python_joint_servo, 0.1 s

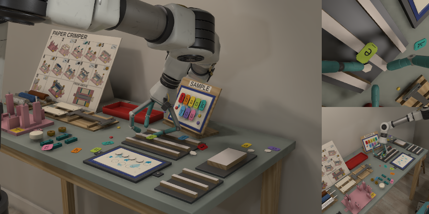R joints 75 10 -106 47 -62 60 98, 602 107 1, -13 41 -90, -28 86 43, 46, tips 0 -30 168, 26 15 168, -25 15 168. Torso joints 453. Base. Camera -344 -830 510, 71 64 -29, 67 -74 0
arm.servo_j([1.303, 0.181, -1.843, 0.823, -1.080, 1.040, 1.709])
arm.gripper.move(0.046)
arm.move_thumb(0.000, -0.030, 0.168)
arm.move_index(0.026, 0.015, 0.168)
arm.move_middle(-0.025, 0.015, 0.168)
torso.move(0.453)
base.move(0.000, 0.000, 0.000)

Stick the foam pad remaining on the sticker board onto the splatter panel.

arm.servo_j([1.302, 0.154, -1.846, 0.807, -1.082, 1.036, 1.723])
arm.move_thumb(0.000, -0.030, 0.167)
arm.move_index(0.026, 0.015, 0.167)
arm.move_middle(-0.025, 0.014, 0.167)
